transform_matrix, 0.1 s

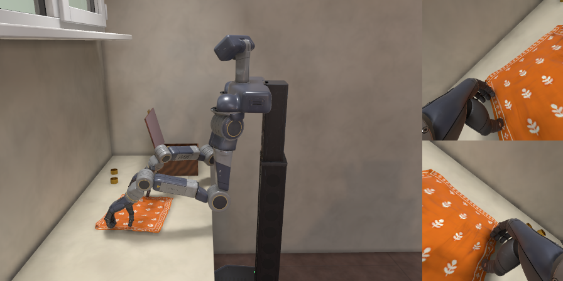R 511 26 829, 1 0 -100, 100 2 1, 52, tips 15 13 124, 21 80 125, 4 80 125, -13 81 122, -28 83 109. L 505 292 827, 1 0 -100, -100 0 -1, 52, tips 15 -14 124, 21 -80 125, 4 -80 125, -12 -81 122, -27 -82 109. Base. Camera 14 1421 1542, 10 -95 -29, -99 -11 0
right matrix: -0.015 1.000 0.010 0.511 1.000 0.015 0.002 0.026 0.001 0.010 -1.000 0.829; gripper: 0.052; thumb: 0.015 0.013 0.124; index: 0.021 0.080 0.125; middle: 0.004 0.080 0.125; ring: -0.013 0.081 0.122; little: -0.028 0.083 0.109
left matrix: -0.004 -1.000 0.006 0.505 -1.000 0.004 -0.001 0.292 0.001 -0.006 -1.000 0.827; gripper: 0.052; thumb: 0.015 -0.014 0.124; index: 0.021 -0.080 0.125; middle: 0.004 -0.080 0.125; ring: -0.012 -0.081 0.122; little: -0.027 -0.082 0.109
base: 0.000 0.000 0.000

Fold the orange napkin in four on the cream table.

right matrix: -0.015 1.000 0.010 0.509 1.000 0.014 0.001 0.026 0.001 0.010 -1.000 0.821; thumb: 0.015 0.013 0.125
left matrix: -0.003 -1.000 0.008 0.505 -1.000 0.003 -0.001 0.293 0.001 -0.008 -1.000 0.819; thumb: 0.015 -0.013 0.124
